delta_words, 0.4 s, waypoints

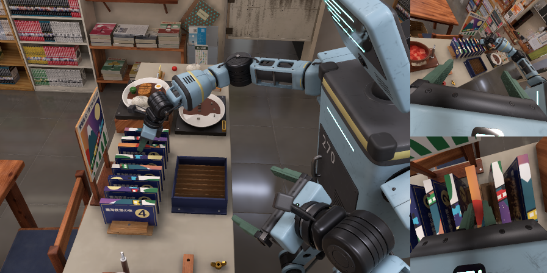R -222 858 966, -41 91 2, 3 0 100, 19. L 111 499 424, -51 42 75, 63 -41 66, 110. Base. Camera 977, 1 64 77, 100 -2 0

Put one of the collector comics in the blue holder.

R right 11 up 100 near 8 tipaway 0 close 19 L right 1
